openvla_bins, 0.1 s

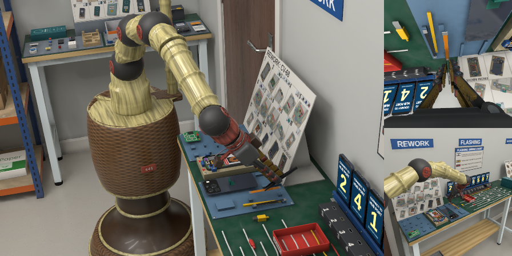R 240 141 1616, 65 58 49, -18 -51 84, 8. Base. Camera 1782, -7 -88 -48

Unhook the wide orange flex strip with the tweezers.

129 130 128 128 128 128 13 128 128 128
